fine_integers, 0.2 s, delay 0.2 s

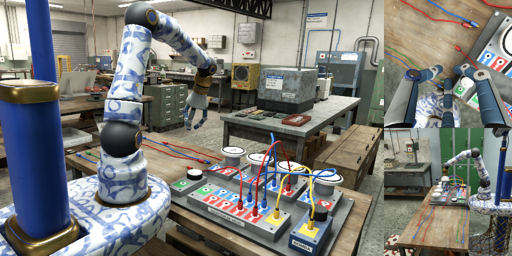R 471 96 1074, 1 29 -96, -10 -95 -29, 25, tips 0 -20 147, 18 10 147, -18 10 146. Base. Camera -371 -610 1363, 74 62 -26, 64 -76 3
47082,9557,107351,-28429,1404,49,2485,0,-2045,14685,1764,1043,14652,-1762,1015,14639,0,0,0

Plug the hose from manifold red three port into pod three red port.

49473,10425,96386,-28370,2033,-271,2498,0,-2064,14691,1766,1080,14670,-1756,999,14708,2,-1,0
